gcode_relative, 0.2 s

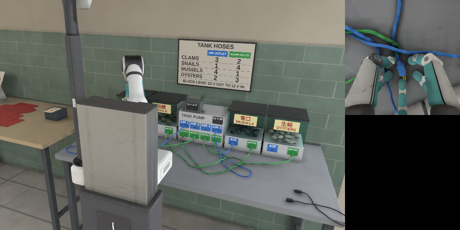R 553 313 15, 1 0 -100, 100 -7 1, 50, tips 0 -32 147, 31 -10 146, 20 27 147, -20 27 147, -31 -10 146. Base. Camera -838 -469 751, 88 32 -34, 35 -94 2

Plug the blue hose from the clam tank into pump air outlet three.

G91 G1 X6.1 Y-2.0 Z0.1 A0.0 B0.0 C0.0 S51.6
